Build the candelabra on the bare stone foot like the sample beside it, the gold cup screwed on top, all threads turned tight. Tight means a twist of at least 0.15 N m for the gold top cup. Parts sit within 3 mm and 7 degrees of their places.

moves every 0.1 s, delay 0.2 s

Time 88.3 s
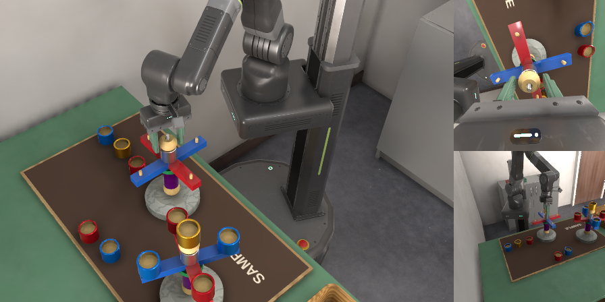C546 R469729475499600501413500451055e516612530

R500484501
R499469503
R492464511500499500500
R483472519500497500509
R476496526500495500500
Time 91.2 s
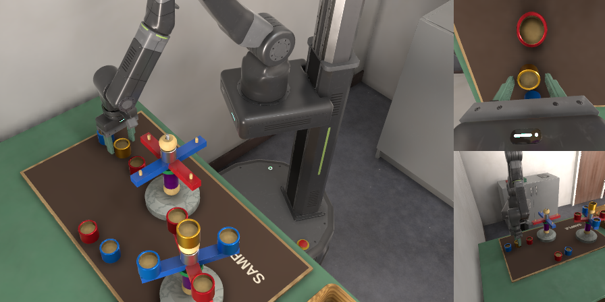C546 R429776519500600500428500430064e471635527

hold
R501499501500500500460
R501500500500500500460
R501500500500500500460
hold
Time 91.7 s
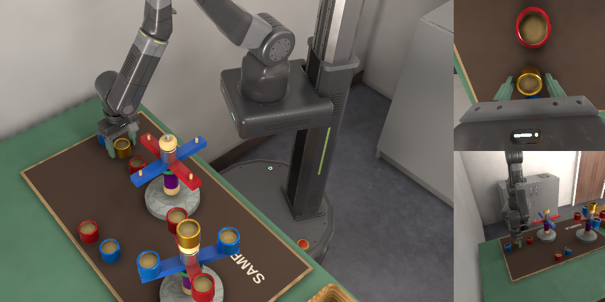C546 R429779519500600500428500430064e469637526

R501499501500500500460
R500499501500500500490
R500499501500500500490
R501499501500500500490
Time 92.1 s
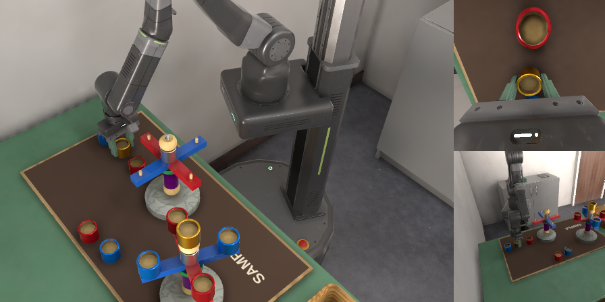C546 R429779519500600500428500430047e469637525

hold
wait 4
R501485500
R502469499500499500500
R504457497500498500500
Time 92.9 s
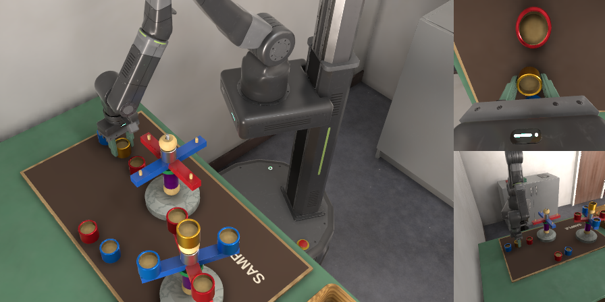C546 R429779519500600500428500430047e469637525

R505452495500497500500
R508451492500496500500
R511451490500494500500
R514453486500492500500
